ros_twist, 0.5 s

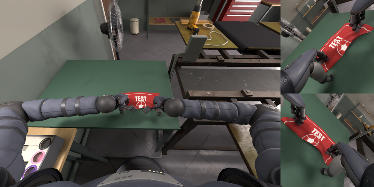R 430 -99 16, 1 0 -100, 99 14 1, 51, tips 15 13 124, 21 78 125, 4 81 125, -12 80 122, -27 81 109. L 443 93 16, 1 0 -100, -97 24 -1, 51, tips 15 -14 124, 21 -79 125, 4 -81 125, -12 -80 122, -28 -81 109. Base. Head 0 52. Camera 125 0 556, 62 0 -79, 0 -100 0

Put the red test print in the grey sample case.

right_twist: {linear: {x: 0.000, y: 0.000, z: 0.000}, angular: {x: 0.00, y: 0.00, z: 0.00}}
right_gripper: {position: 0.036}
right_thumb: {thumb_x: 0.000, thumb_y: 0.012, thumb_z: 0.000}
right_index: {index_x: 0.000, index_y: -0.015, index_z: 0.000}
right_middle: {middle_x: 0.000, middle_y: -0.011, middle_z: 0.000}
right_ring: {ring_x: 0.000, ring_y: -0.018, ring_z: 0.000}
right_little: {little_x: 0.000, little_y: -0.016, little_z: 0.000}
left_twist: {linear: {x: 0.006, y: -0.001, z: 0.000}, angular: {x: 0.00, y: 0.00, z: 0.00}}
left_gripper: {position: 0.036}
left_thumb: {thumb_x: 0.000, thumb_y: -0.012, thumb_z: 0.000}
left_index: {index_x: 0.000, index_y: 0.015, index_z: 0.000}
left_middle: {middle_x: 0.000, middle_y: 0.008, middle_z: 0.000}
left_ring: {ring_x: 0.000, ring_y: 0.019, ring_z: 0.000}
left_little: {little_x: 0.000, little_y: 0.016, little_z: 0.000}
cmd_vel: {linear: {x: 0.000, y: 0.000}, angular: {z: 0.000}}
head: {pan: 0.00, tilt: 0.00}
